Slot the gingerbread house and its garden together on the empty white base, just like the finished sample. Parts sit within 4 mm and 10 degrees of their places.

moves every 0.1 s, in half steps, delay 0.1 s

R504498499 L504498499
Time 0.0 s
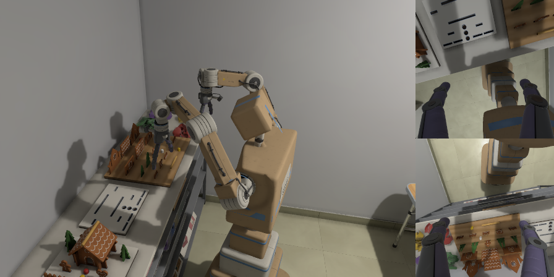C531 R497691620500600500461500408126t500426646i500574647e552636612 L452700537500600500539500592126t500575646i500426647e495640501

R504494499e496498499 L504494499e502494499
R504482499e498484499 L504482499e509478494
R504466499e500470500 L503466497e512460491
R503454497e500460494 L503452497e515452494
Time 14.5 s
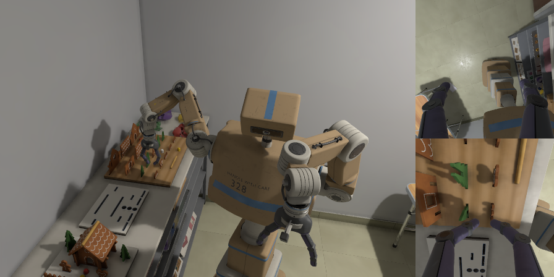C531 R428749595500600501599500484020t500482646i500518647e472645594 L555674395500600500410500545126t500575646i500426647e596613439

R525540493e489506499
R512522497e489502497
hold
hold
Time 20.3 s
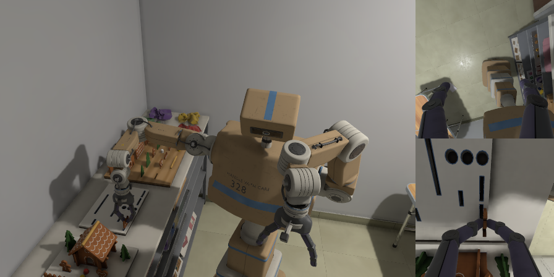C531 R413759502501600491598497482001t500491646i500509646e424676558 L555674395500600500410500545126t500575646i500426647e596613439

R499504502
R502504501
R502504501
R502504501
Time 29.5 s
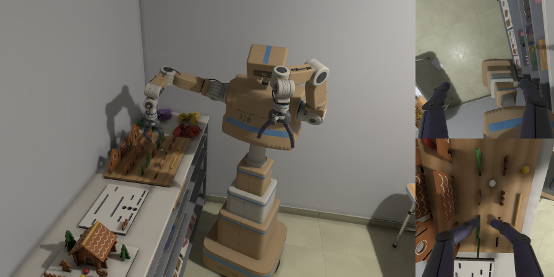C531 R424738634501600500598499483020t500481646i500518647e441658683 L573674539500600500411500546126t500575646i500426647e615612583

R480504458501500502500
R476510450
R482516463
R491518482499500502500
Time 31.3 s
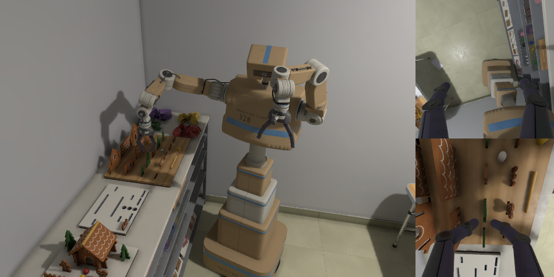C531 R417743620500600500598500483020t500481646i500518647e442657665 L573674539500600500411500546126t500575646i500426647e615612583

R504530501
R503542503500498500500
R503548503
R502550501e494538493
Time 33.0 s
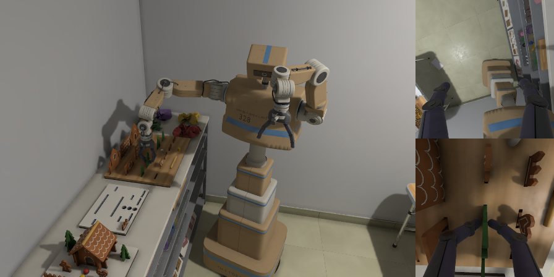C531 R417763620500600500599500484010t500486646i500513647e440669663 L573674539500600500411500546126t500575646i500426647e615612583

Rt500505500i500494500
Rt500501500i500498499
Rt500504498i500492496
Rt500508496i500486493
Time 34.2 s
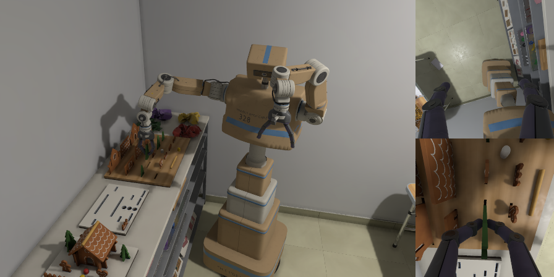C531 R417746620500600499599500484001t500490646i500508646e440663666 L573674539500600500411500546126t500575646i500426647e615612583

R504394501e521434486
R502406501e523440484
R502428501e522450482
R504450501e518464483
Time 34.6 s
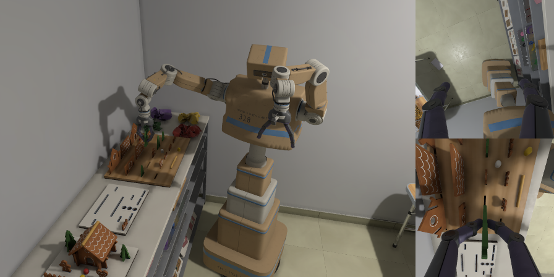C531 R417727620500600499599500484001t500490646i500508646e444650666 L573674539500600500411500546126t500575646i500426647e615612583

R504472501e511482487
hold
hold
hold
hold
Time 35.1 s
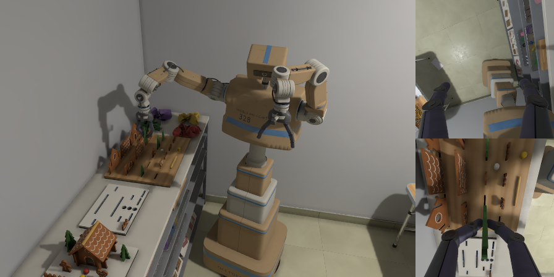C531 R417721620500600500599500484001t500490646i500508646e446645665 L573674539500600500411500546126t500575646i500426647e615612583

hold
R505496503
hold
hold
R504498501
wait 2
R508498500498500501500
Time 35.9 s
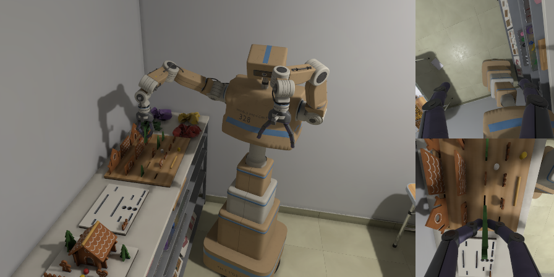C531 R417721620500600500599500484001t500490646i500508646e446645665 L573674539500600500411500546126t500575646i500426647e615612583

R515502494492498500500
R524508488484496500500e486524533
R532508481475494498500e480538551
R536500474466492497500e478554566
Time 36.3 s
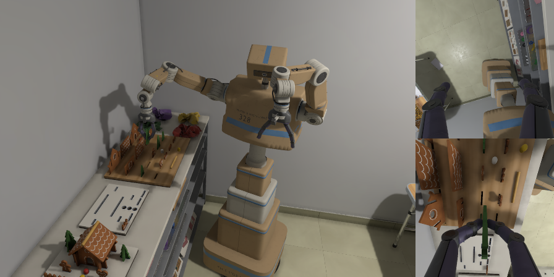C531 R421723617500600492599499486001t500490646i500508646e444647669 L573674539500600500411500546126t500575646i500426647e615612583

R534484472456492497500e481564577
R523464479450496497500e490568586
R508446492449502495500e499564583
R495438505453506494500e507556575
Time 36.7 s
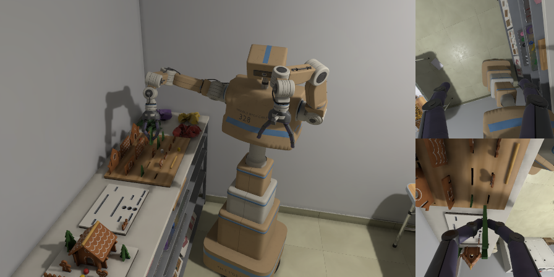C531 R426718611503591459599493491001t500490646i500508646e441660687 L573674539500600500411500546126t500575646i500426647e615612583

R486438516462510496500
R484448519472510497500
R490464515481508499500
R498484509
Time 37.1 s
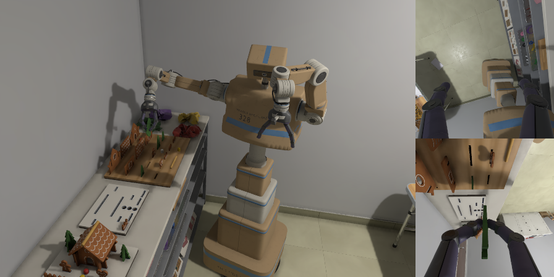C531 R423707613502579438598487487001t500490646i500508646e443670701 L573674540500600500411500546126t500575646i500426647e614613583

R503494503
hold
hold
hold
hold
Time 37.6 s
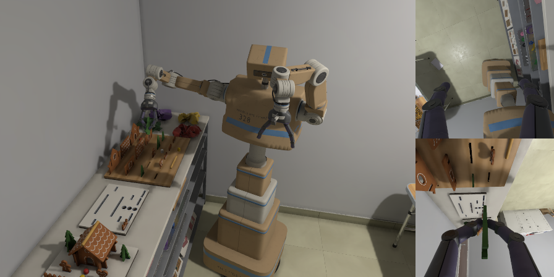C531 R422705614501576436598487486001t500490646i500508646e443671703 L573674539500600500411500546126t500575646i500426647e614613583

R503500503
R502504506502502499500
R502508508502504501500
R501512510502506501500
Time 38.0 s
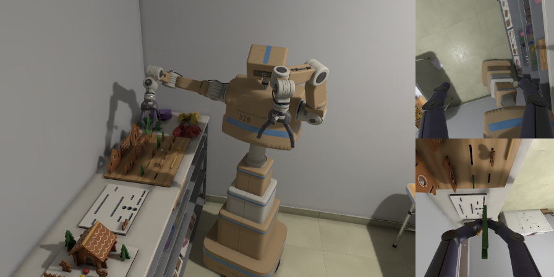C531 R422706615501577436598487486001t500490646i500508646e443672703 L573674539500600500411500546126t500575646i500426647e614613583

R498516517504506501500
R497520521506508500500
R496522524506510498500
R493522529508510498500e505504511
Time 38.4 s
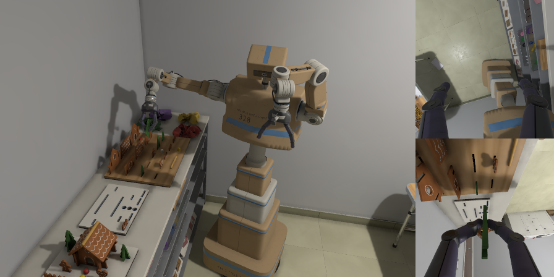C531 R421711619497579439597488479001t500490646i500508646e444673705 L573674539500600500411500546126t500575646i500426647e614613583

R492522533508512500500e508496514 Le498500494
R491522537508514500500e511498520
R489524544510516499500e510496520 Le494506500
R486518547510518499500e513494517
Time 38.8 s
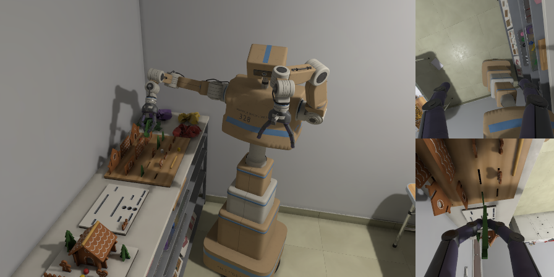C531 R418716626492583444594488469001t500490646i500508646e446674709 L573674539500600500411500546126t500575646i500426647e615612582

R484516550512518499500e511490518
R485512552512518497500e511484518
R483508552512518497500e512478515
R483504552512516497500e511472511
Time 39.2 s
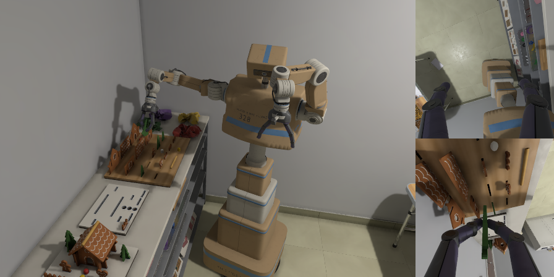C531 R413720637486587453589490456001t500490646i500508646e449672714 L573674539500600500411500546126t500575646i500426647e615612582

R484498550512514497500e508472506
R485492545512514497500e507466502
R486490541511512495500e506462498
R485486537509510496500e504460493
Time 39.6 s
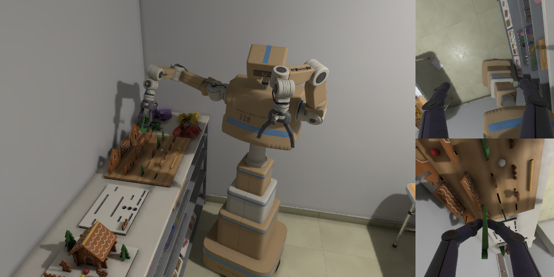C531 R409720648484591462583492445001t500490646i500508646e451665716 L573674540500600500411500546126t500575646i500426647e614613583

R485482531510508497500e506456490
R488480526510506497500e504452482
R489478522509506496500e504448476
R490476515511504495500e504442468
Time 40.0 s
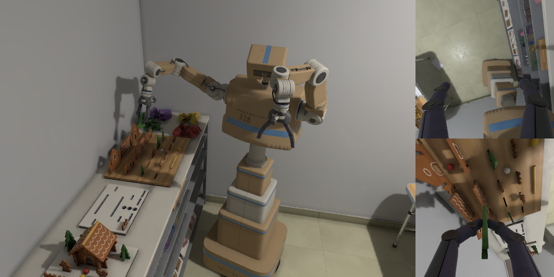C531 R405717654485594470580493440001t500490646i500508646e453655714 L573674539500600500411500546126t500575646i500426647e614613583

R491474506511500495500e501444458
R493474496509498496500e499448451
R494476487509494496500e499452442
R497478480511492495500t500511495i500485494e497458433
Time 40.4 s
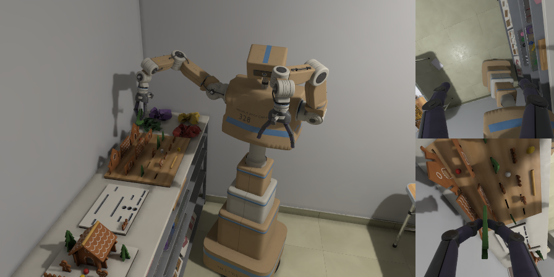C531 R403712655489597477580495440001t500490646i500508646e454642706 L573674539500600500411500546126t500575646i500426647e614613583

R501480471512490497500
R504484462512484497500
R510490454509482496500
R515496446509480496500
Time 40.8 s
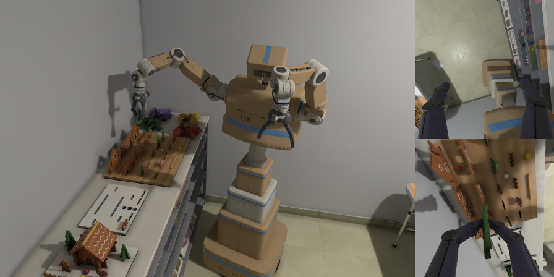C531 R403709647495599486585497448001t500491646i500509647e453634691 L573674539500600500411500546126t500575646i500426647e614613583

R521504441510476497500
R527512437510474499500
R533520435510474499500e495508435
R536524441508476498500e491514444
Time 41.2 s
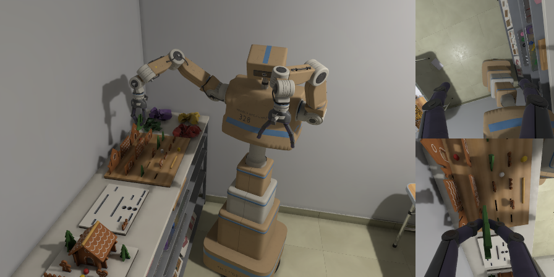C531 R407712633498600494594499465001t500491646i500509647e453632675 L573674539500600500411500546126t500575646i500426647e614613583

R538528447506478498500e494514454
R538528455504482499500
R533524467504486501500
R525516477502490501500
